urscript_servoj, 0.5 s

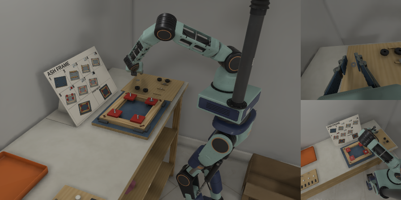R joints -48 61 -39 98 -44 32 -54, 628 -26 65, 42 -71 -57, -86 -51 1, 30. Torso joints 401. Base. Camera -371 1191 772, 51 -70 -50, -80 -61 4
servoj([-0.8347, 1.0610, -0.6750, 1.7030, -0.7756, 0.5664, -0.9510])
rq_move(200)
set_torso([0.401])
set_base([0.000, 0.000, 0.0000])

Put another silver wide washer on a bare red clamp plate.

servoj([-0.8351, 1.1112, -0.6728, 1.6890, -0.7780, 0.5431, -0.9124])
